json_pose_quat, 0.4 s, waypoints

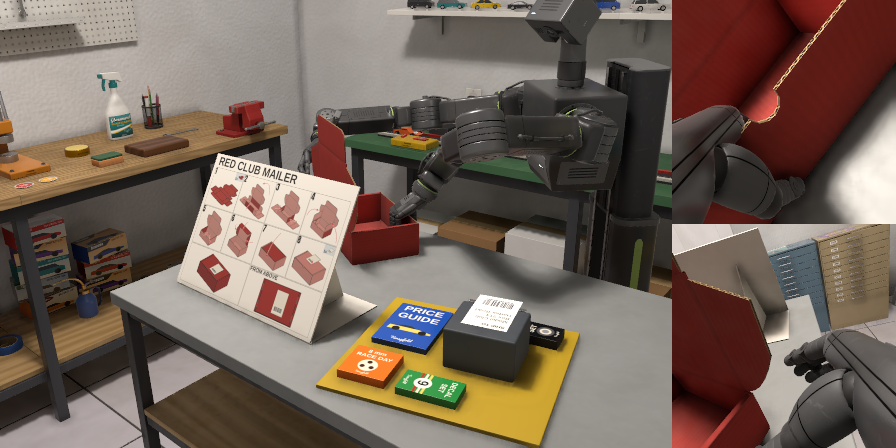R 660 -109 134, -40 73 -56, 88 48 0, 81, tips 13 -10 103, 18 90 104, 3 90 105, -10 90 102, -23 85 87. L 465 89 15, -3 0 -100, -100 -3 3, 0, tips 15 -34 103, 17 -45 105, 3 -42 104, -10 -40 101, -23 -41 92. Base. Camera 614 1641 645, 1 -93 -36, -100 0 -4
{"right": {"position": [0.660, -0.109, 0.134], "rotation": [0.405, -0.451, -0.758, -0.241], "gripper": 0.081, "thumb": [0.013, -0.010, 0.103], "index": [0.018, 0.090, 0.104], "middle": [0.003, 0.090, 0.105], "ring": [-0.010, 0.090, 0.102], "little": [-0.023, 0.085, 0.087]}, "left": {"position": [0.465, 0.089, 0.015], "rotation": [0.010, 0.719, -0.695, -0.010], "gripper": 0.000, "thumb": [0.015, -0.034, 0.103], "index": [0.017, -0.045, 0.105], "middle": [0.003, -0.042, 0.104], "ring": [-0.010, -0.040, 0.101], "little": [-0.023, -0.041, 0.092]}, "base": [0.000, 0.000, 0.000]}

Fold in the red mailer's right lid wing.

{"right": {"position": [0.653, -0.079, 0.134], "rotation": [0.402, -0.451, -0.761, -0.237], "index": [0.018, 0.089, 0.104], "little": [-0.023, 0.087, 0.086]}, "left": {"position": [0.465, 0.090, 0.007], "rotation": [0.011, 0.720, -0.694, -0.013], "thumb": [0.015, -0.053, 0.095], "index": [0.017, -0.035, 0.101], "middle": [0.004, -0.038, 0.102]}}
